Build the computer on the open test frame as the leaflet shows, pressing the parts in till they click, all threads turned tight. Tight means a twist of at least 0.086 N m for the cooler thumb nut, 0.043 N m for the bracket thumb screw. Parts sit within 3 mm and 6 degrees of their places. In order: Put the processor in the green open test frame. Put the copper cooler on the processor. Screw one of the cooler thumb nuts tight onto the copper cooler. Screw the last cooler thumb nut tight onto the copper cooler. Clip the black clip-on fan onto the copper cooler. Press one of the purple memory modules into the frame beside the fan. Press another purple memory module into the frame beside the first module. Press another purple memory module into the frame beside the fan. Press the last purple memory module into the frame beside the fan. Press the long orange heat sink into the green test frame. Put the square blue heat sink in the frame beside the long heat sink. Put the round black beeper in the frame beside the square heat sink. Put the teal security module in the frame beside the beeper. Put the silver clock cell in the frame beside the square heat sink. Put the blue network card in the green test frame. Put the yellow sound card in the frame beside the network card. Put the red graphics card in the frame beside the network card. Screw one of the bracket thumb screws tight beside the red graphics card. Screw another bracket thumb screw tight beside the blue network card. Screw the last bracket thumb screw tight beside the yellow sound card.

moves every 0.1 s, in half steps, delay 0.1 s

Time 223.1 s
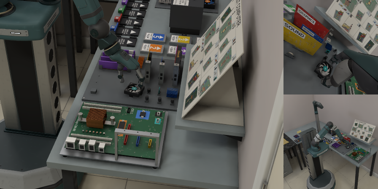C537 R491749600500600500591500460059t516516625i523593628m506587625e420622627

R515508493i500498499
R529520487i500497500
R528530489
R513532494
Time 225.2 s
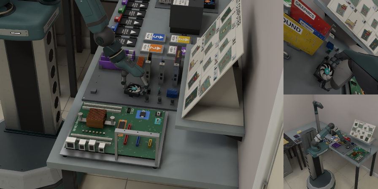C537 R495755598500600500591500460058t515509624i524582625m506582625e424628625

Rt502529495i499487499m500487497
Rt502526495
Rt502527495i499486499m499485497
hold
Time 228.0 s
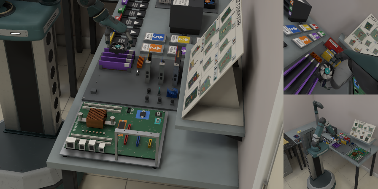C537 R478733635500600500599500485054t515512624i524581625m506581625e404604642

B541500500
B549500499
B557500499
R499500498 B563500499
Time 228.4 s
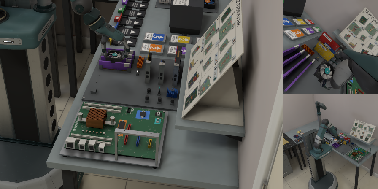C537 R475733616500600500599500485054t515512624i524581625m506581625e401604623

Rt502527495 B567500500
B570500499
B572500499
B572500499
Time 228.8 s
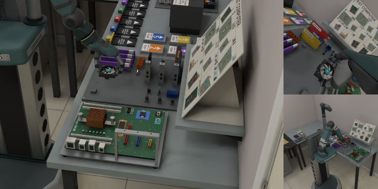C537 R471733591500600500599500484054t515512624i524581625m506581625e397604602

B569500500
B565500499
B560500499
B553500499
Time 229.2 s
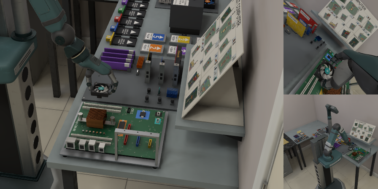C537 R465733560500600500599500484054t515512624i524581625m506581625e392604568

B545500500
B536500500
Rt503527495 B526500500
B515500500
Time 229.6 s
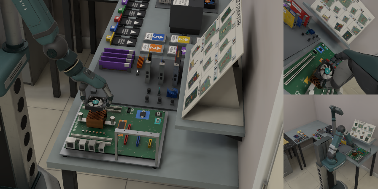C537 R463733545500600500599500484054t515512624i524581625m506581625e389604555

hold
hold
hold
hold
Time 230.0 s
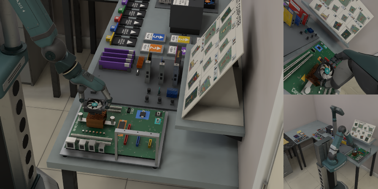C537 R463733543500600500599500484054t516512625i524581625m506581625e389604551

R502514506500498500500
R505528515
R504534513500498500500
R502530506
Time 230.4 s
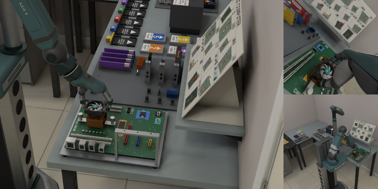C537 R463736545500600500599500485054t516512625i524581625m506581625e391606551

R501522502
R501514502
R500506500
R498502501
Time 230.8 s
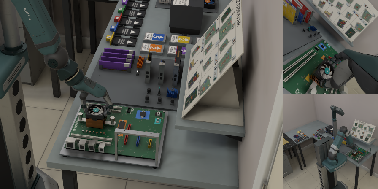C537 R463741545500600500599500486054t516512625i524581625m506581625e395609551

hold
hold
R500506500
R500512500
R500516500
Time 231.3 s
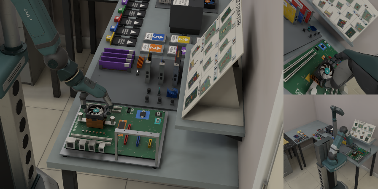C537 R463741545500600500599500486054t516512625i524581625m506581625e396609551

R497520499
R497526499
R497530499
hold
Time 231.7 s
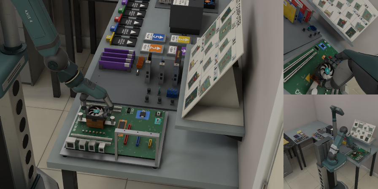C537 R464742545501600500599499486054t516511624i524580625m506580625e398610551

hold
hold
R496516499t500515499i500494500m500494499
R496508501t500501500i500500501m500499500
R496502501t500498500i500502500m500502500
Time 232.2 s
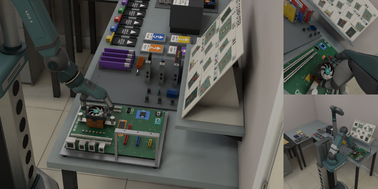C537 R464742545501600500599499486055t516510624i524581625m506580625e397610551

R496498501t500496500i500504500m500504500
Rt500490500i500510500m500510500
R498494501t500492500i500511500m500511501
R500482500i500507500m500507501
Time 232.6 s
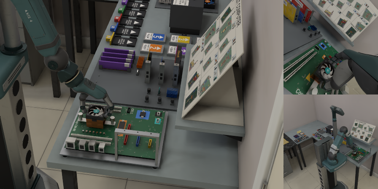C537 R463742545500600500599500486070t516503624i524589626m506588625e396610551

R497470497t499500500i500501500m500502500
R484476484500504500500m500499500
R474488471500508500500
R475498468500508500500
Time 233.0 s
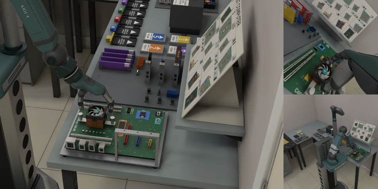C537 R461738543500600500599500484075t515502624i524592626m506592625e392606550

R482500476
R490500488501502502500
hold
R499500498500500500500
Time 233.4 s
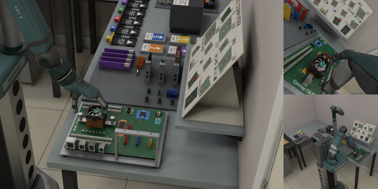C537 R458737540500600500598500481075t515502624i524592626m506592625e391606549

hold
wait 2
Rt500495500i500506498m500503499
Rt500483497i499519493m500513496
Rt498472491i498530487m499523493
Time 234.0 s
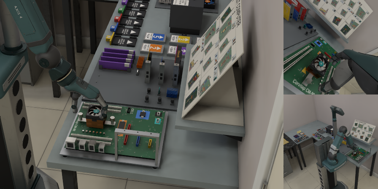C537 R458737539500600500598500481081t515499624i524596624m506594625e391606549

Rt500470484i498530484m498531487
Rt500478485m498522489
Rt500489490m499515490
Rt501494495
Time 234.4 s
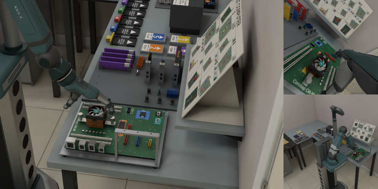C537 R458737539500600500598500481096t514465608i522629608m504627611e391606549

Rt501498497
Rt501499499
B495500500
B486500500
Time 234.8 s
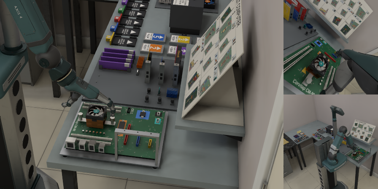C537 R458737540500600500598500481096t515463606i522629607m504630608e391606549

B474500500
B464500500
B454500500
B447500500
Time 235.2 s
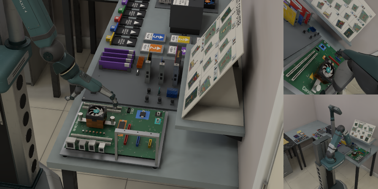C537 R460737551500600500598500481096t515463606i522629607m504630608e392606558

B440500500
B435500500
B431500500
B428500500
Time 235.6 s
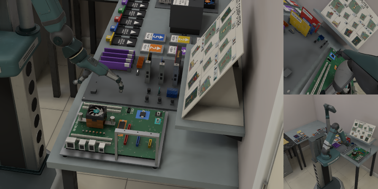C537 R464737576500600500598500481096t515463606i522629607m504630608e396606582

B428500500
B430500500
B433500500
B437500500
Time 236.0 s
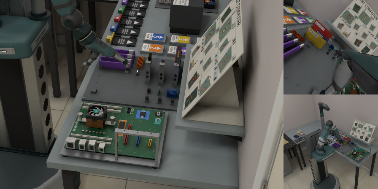C537 R469737605500600500598500481096t515463606i522629607m504630608e401606611

B444500500
B452500500
B461500500
B470500500
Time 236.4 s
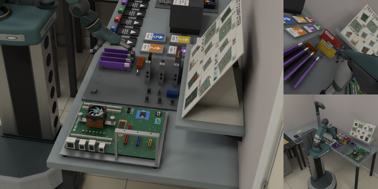C537 R473737627500600500598500481096t515463606i522629607m504630608e405606634

B480500500
hold
hold
hold
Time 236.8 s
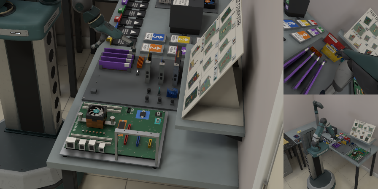C537 R474737634500600500598500481096t515463606i522629607m504630608e407606643

hold
hold
hold
hold
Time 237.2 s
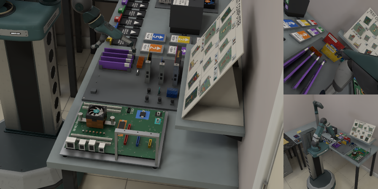C537 R474737633500600500598500481096t515463606i522629607m504630608e407606643

R500524506t500502501i499499501
R500550515502500499500t500506504i499496503m500498501
R503566516t500502502i500498501m500499501
R502566514502500499500t500506504i500496502m500497501
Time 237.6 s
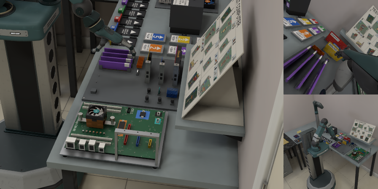C537 R474744635500600501598500481096t515466608i521627609m504629609e411609643

R501554510t499500500i500499501m499500500
R499538504t500505503i500496503m500498501
R501518502t500497498i500503499m500502500
R498506501t500503502i500499501m500499501
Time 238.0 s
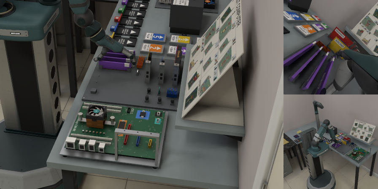C537 R474754637500600502598500481096t515470611i521624611m504628609e420616642

Rt500497498i500502498
Ri500501499m500499501
Rt500500501i500495504m500495504
R500500500t500508507i500490508m500489509
Rt500511508i500490508m500489509
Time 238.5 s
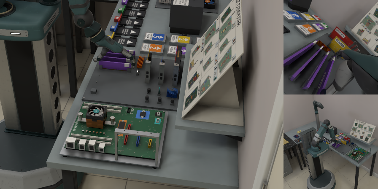C537 R474754637500600502598500481096t515468610i521625611m504626611e420617642

Rt500505504i500500499m500502498
Rt500501500m500505495
R500504500i500499499
Rt500503501i500494503m500498501
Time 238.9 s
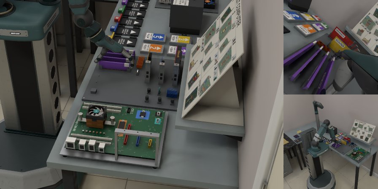C537 R474754637500600502598500481096t515472614i521623613m504623614e420617642

Rt500505502i500494504
Rt500505503i500494504
Rt500505503i500493504m500498501
Rt500505503i499491505m500498502
